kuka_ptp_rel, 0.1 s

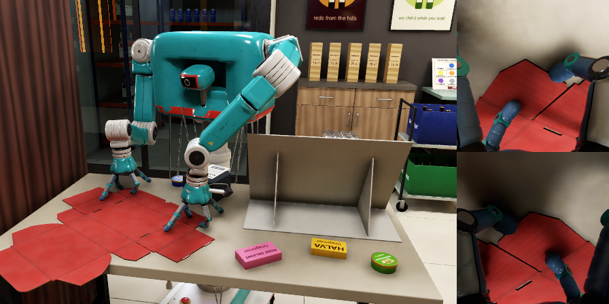R joints 8 0 -18 106 7 -111 -53, 352 -156 2, 1 7 -100, 25 97 7, 43, tips 0 -29 111, 95 0 110, 0 28 111, -95 0 110. L joints 84 33 -118 86 96 -40 -50, 434 155 1, -3 -7 -100, 44 89 -8, 44, tips 0 29 111, 92 0 112, 0 -28 111, -95 0 110. Torso joints 500. Base. Camera 1286 644 535, -86 -39 -31, -42 91 1

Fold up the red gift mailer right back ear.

R: PTP_REL {A1 -0.96, A2 -0.85, A3 -0.23, A4 0.77, A5 -1.19, A6 -0.15, A7 2.03}
R: GRIP(39.9)
R: SET_ring({ring_x -1.0, ring_y 0.0, ring_z -1.0})
L: PTP_REL {A1 0.21, A2 -0.74, A3 -0.11, A4 -1.96, A5 2.07, A6 -0.24, A7 -2.07}
L: GRIP(42.3)
SET_torso({t1 -1.0})
